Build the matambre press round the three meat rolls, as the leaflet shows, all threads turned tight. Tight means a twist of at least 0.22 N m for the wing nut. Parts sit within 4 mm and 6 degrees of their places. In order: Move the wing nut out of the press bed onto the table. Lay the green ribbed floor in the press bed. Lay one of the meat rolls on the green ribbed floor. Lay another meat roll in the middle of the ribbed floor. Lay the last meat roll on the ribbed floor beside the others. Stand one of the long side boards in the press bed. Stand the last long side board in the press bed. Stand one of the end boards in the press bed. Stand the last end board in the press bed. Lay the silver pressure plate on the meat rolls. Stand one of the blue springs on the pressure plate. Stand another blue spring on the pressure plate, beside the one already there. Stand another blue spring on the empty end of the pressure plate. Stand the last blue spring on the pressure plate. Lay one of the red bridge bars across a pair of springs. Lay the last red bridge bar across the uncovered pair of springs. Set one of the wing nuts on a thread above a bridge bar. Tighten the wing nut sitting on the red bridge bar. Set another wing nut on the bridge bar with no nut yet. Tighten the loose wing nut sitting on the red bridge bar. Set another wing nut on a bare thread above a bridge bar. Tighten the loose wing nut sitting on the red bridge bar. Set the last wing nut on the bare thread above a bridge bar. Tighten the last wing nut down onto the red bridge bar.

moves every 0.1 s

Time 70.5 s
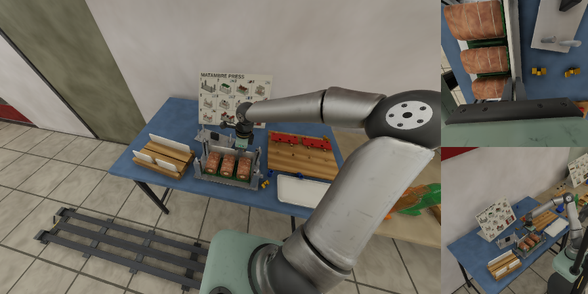C549 R525637357500600500523500597005e579538296 E512550

hold
hold
hold
hold
hold
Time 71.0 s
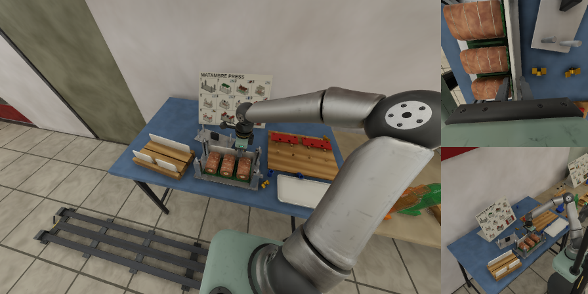C549 R525638357500600500523500597022e579538296 E512550

R500488500
R498474501500500500508
R489463502500501500500
R479460504500502500500
R468465506500503500500e483496505
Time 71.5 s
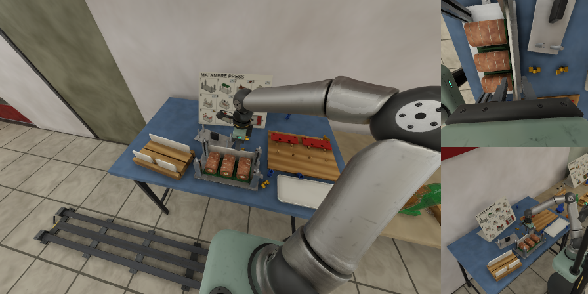C549 R521623358500600501524499597030e575534292 E512550

R460474507499503500500e480502515
R454486509499503500500e476506523
R450495509500502500500e473509527
R449500510500502500500e471512528
R450501509500503500500e469513526
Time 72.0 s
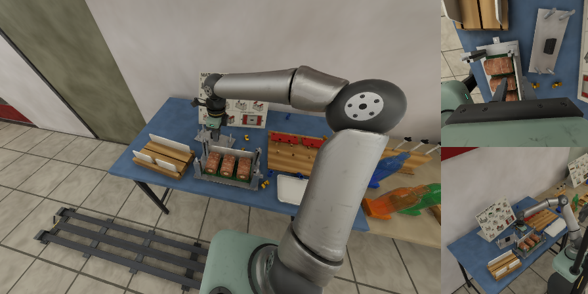C549 R495616363500600500529500596030e561538304 E512550

R450501509501503500500e467514524
R450500510501503500500
R449500510500503500500
R449500510500503501500
R450500509
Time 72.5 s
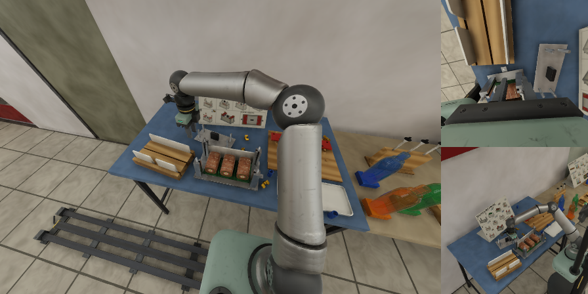C549 R467616369500600499535500594030e541547317 E512550

R452501509501502500500
R457507508501503500500e463523513
R466513506
R482514504
R494512501
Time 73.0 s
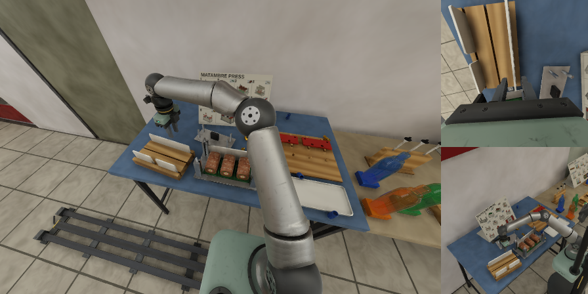C549 R448620372500600500538500593030e523557323 E512550

R500507501
hold
hold
hold
R500512499
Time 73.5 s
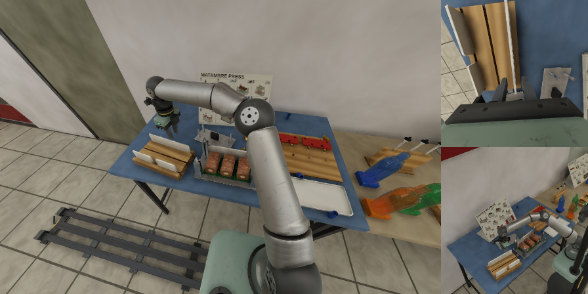C549 R447622372500600500538500593030e523558323 E512550

R500523498
R500530499
R500530500
R500525500
R500517500
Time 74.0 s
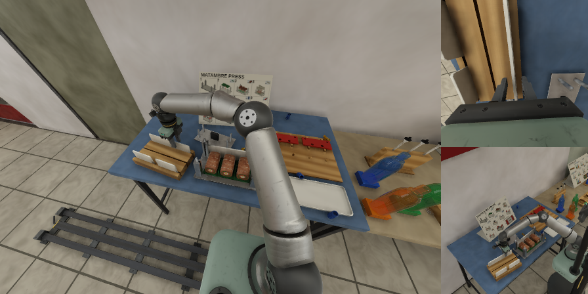C549 R447637372500600500538500593030e523561326 E512550

R500507500
hold
hold
R500500500500500500470
hold
hold
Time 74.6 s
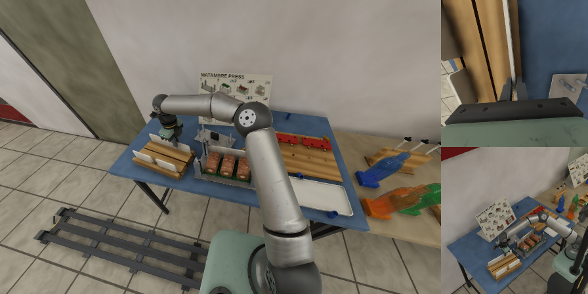C549 R447638372500600500538500593005e523562326 E512550

hold
hold
hold
R500487500500500500500
R500473500e501494497
R500458500
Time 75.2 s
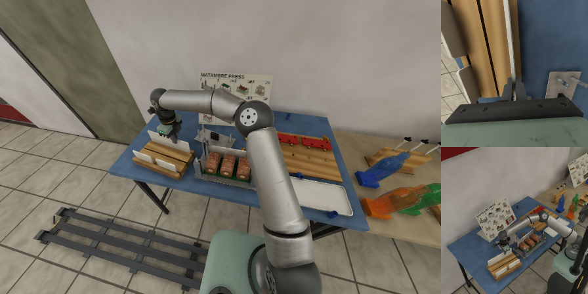C549 R447630372500600500537500593005e524561325 E512550

R500450501500499500500
R499446500
R500447500500499500500
R502447498500498500500
R505448496500498500500
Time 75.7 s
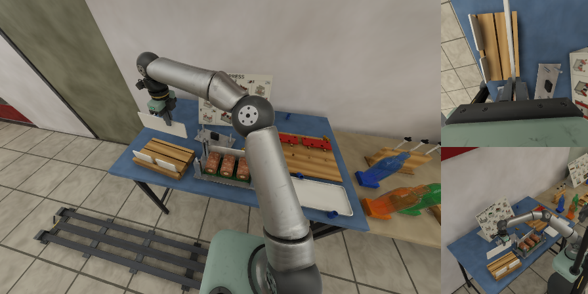C549 R448601372500600500535500594005e521554319 E512550

R514454492500498500500e508486490
R525462486500498500500
R536474480500498500500
R542486475500498500500
R546495473500498500500
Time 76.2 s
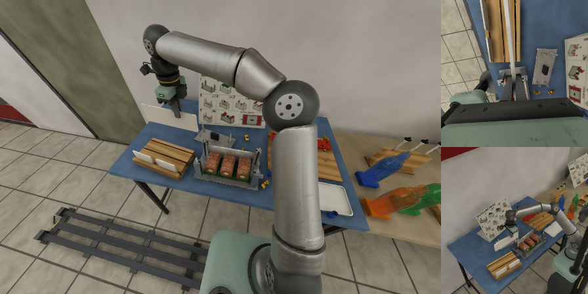C549 R465586361500600501531499595005e535541310 E512550

R546499472e545473467
R546500472499499500500
R546500473499498500500
R546499473
R545499474500499500500
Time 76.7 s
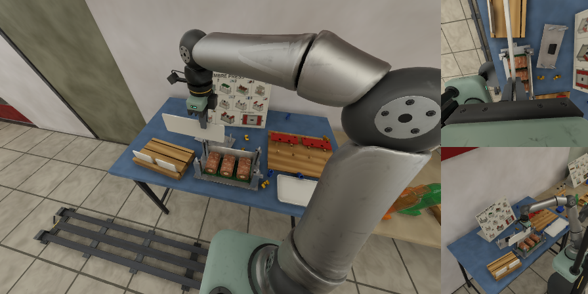C549 R490586346500600501529500596005e555526286 E512550

R538500477499498500500
R531501481
R528501484e516496475
R533501481500499500500e540505488
R541502477500498500500e555511489
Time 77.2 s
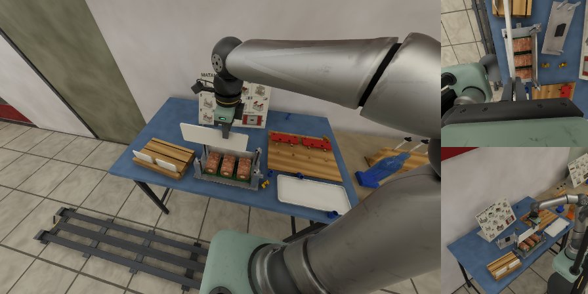C549 R509587335500600500526500597005e565522267 E512550

R537514478500498500500e548512489
R526531484e531510493
R514541492499498500500e514506499
R505542497
R500533500
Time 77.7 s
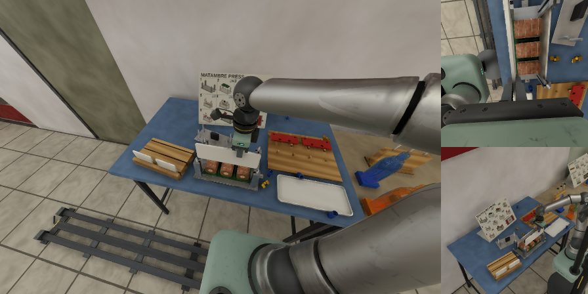C549 R519605329500600499523501597005e580526265 E512550

R499521500
R500510500
hold
R500500500
hold
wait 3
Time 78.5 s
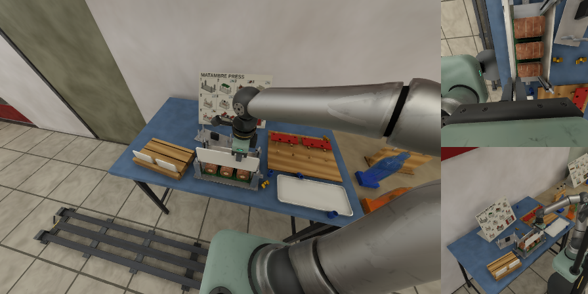C549 R519609329500600500523500597005e579526266 E512550

R500506500
R500513500501499500500
R500514500
R500511500
R501506500
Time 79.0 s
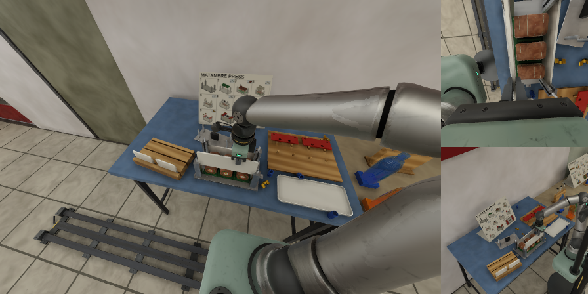C549 R519615329500600500522500597005e578526267 E512550

R500502500
hold
hold
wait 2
R500510500
R500521500
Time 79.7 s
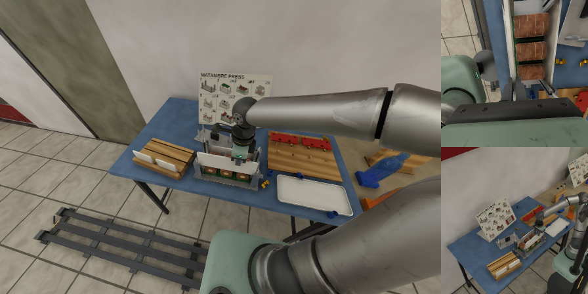C549 R519617329500600500523500597005e577526268 E512550

R500530501
R500534500
R500533500
R500528500
R500520500
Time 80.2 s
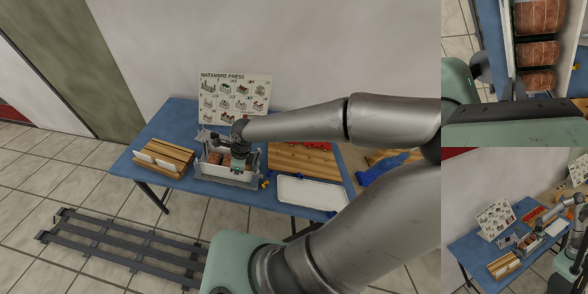C549 R519634329500600500522500597005e573526275 E512550

R500512500
R500505500
hold
R500501500
hold
R500501500500500500517
hold
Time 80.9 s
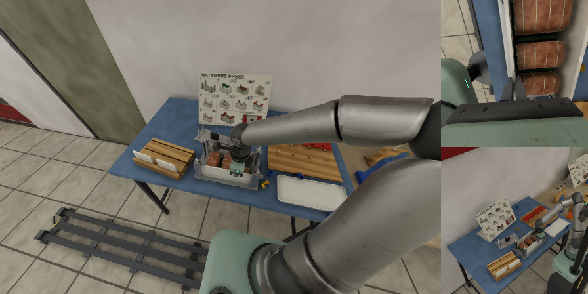C549 R519637329500600500522500597007e572527277 E512550

hold
hold
R500500500
hold
hold
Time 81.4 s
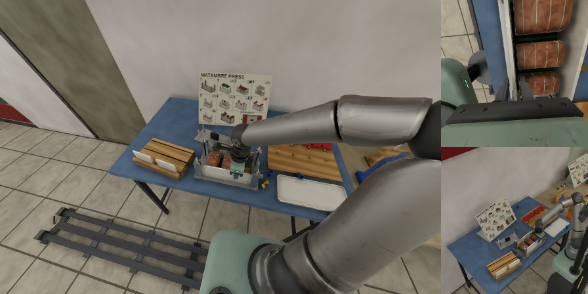C549 R519638329500600500522500597022e572527277 E512550

R500488500
R498474501500500500508
R489465502500501500500
R478462504499502500500
R466467505499503500500
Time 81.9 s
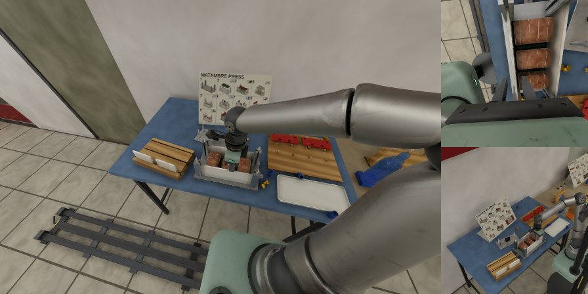C549 R512622330500600500525500597030e571525272 E512550

R458476507500503500500
R453487508500503500500e475501522
R453496508500503500500e479507532
R451500509500502500500e478510536
R450500508500502500500e475512536
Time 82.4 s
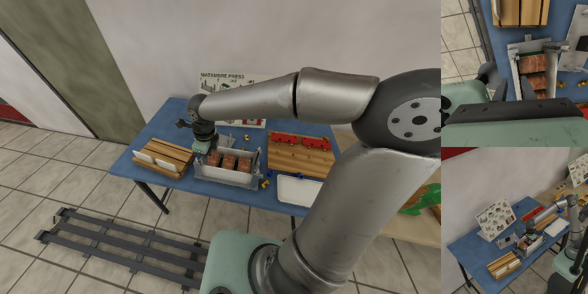C549 R486617335500600500529500596030e558526285 E512550

R449500508500503500500e473514535
R449500509500503501500e471515533
R449500509500503501500e468517531
R449500508501503500500e466518528
R449500508501502500500
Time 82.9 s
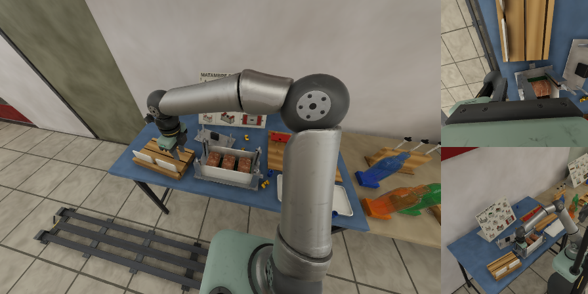C549 R458617340501600500535500594030e540535303 E512550

R451501508500502501500
R457506507500502501500
R466512506501502500500
R480514503
R493513501
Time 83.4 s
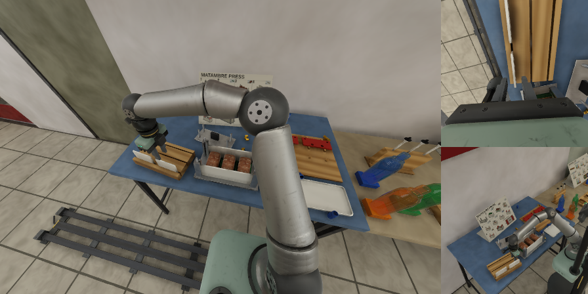C549 R440622343501600500538500592030e524545312 E512550

R499507500
R500503500
hold
hold
R500511499
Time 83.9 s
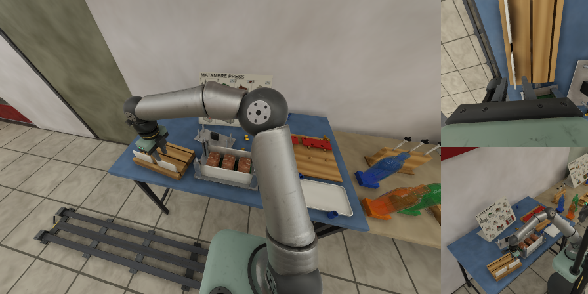C549 R440624343500600500538500593030e523545312 E512550

R500522498500499500500
R500529499e500510510
R501530499
R501525500
R499517500
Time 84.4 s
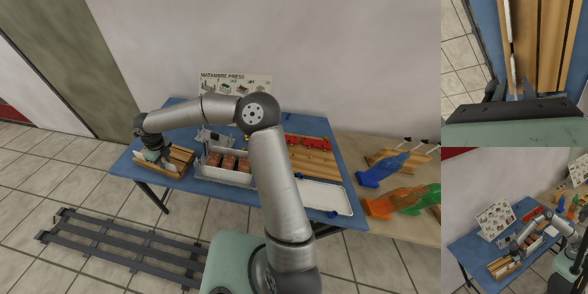C549 R441638342500600500537500593030e522550316 E512550

R500508500
hold
hold
R500500500500500500470
hold
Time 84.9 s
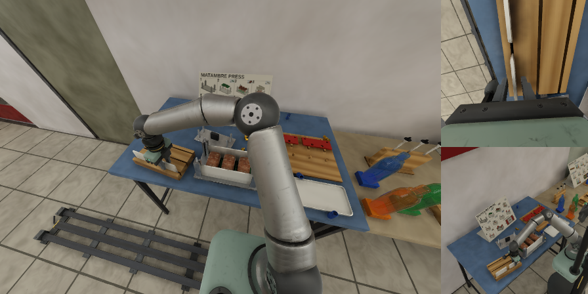C549 R441639342500600500537500593012e522551317 E512550

hold
hold
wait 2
R500487500
R500472500
R500460500500503500500
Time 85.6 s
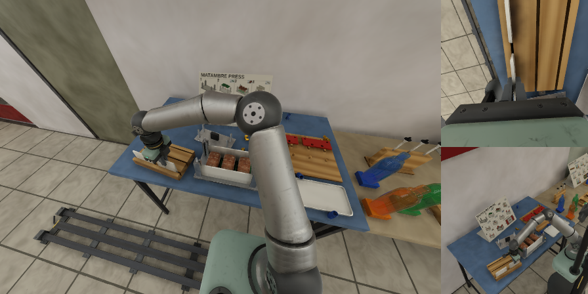C549 R441633342500600500537500593005e523548315 E512550

R500455501500506500500
R500453500500511500500
R500455499500516500500e501489487
R500457500499518500500
R501458501499519500500
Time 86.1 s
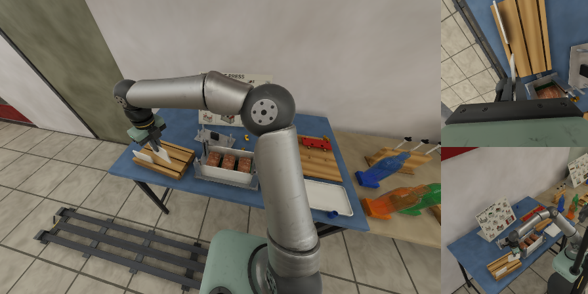C549 R441608342500600500558500582005e524541307 E512550

R504461501500519500500
R507465502500518500500
R513471504500518500500
R519476505500518500500
R526482506500518500500
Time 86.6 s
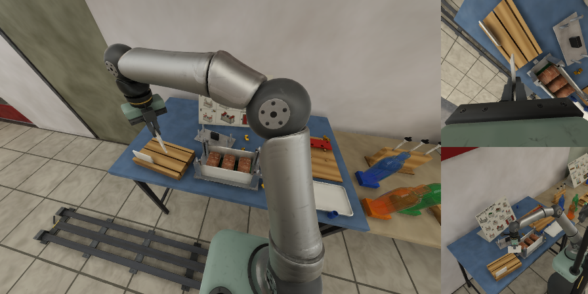C549 R446590344499600500583501556005e526535300 E512550

R531488509500518499500
R535494511500519499500
R539497511500519500500e522489487
R542499511500518500500
R542501511500518500500
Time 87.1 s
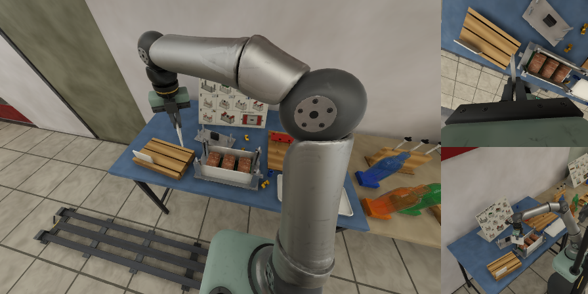C549 R466587349500600500597500524005e536529292 E512550

R536505510500518500500
R530512509500518500500
R520523505500518499500
R510532502500518500500
R504537502500516500500
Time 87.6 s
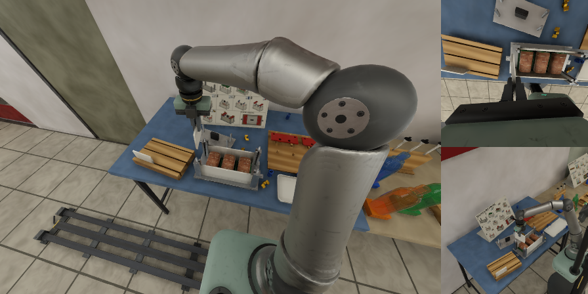C549 R480597353500600500599500489005e541526287 E512550

R502537501500513500500
R500529500500507500500
R499518499
R500508500
hold
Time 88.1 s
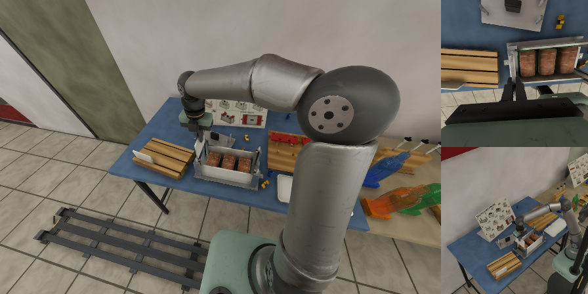C549 R481610353500600500597500477005e540527289 E512550

hold
hold
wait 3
R500506499
R500513498
R500514499
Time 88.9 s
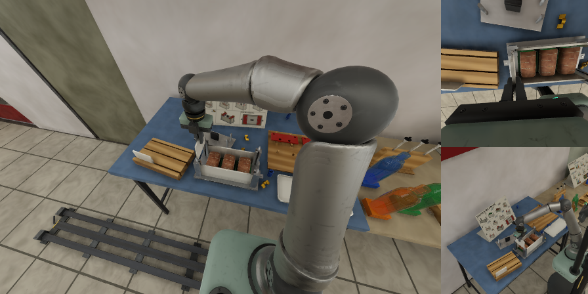C549 R481613353500600500597500477005e540527290 E512550

R500512500
R500507500
hold
hold
hold
